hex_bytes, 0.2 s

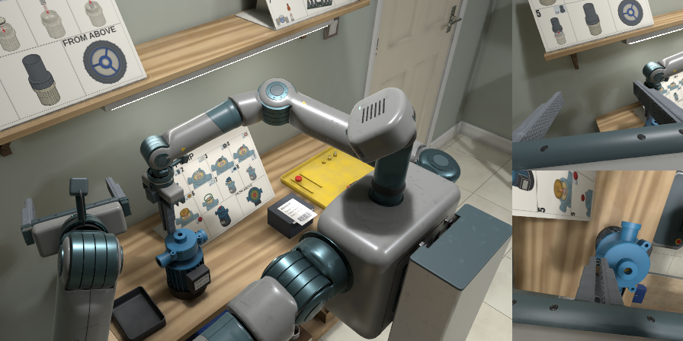R -261 930 952, -1 100 -1, 70 0 -71, 7. L -341 543 639, -44 28 85, 89 3 45, 128. Base. Camera 1939, -1 61 79, 100 1 0

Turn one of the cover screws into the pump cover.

7FB7FF8008007F6813FFF800800800800800800000800800800
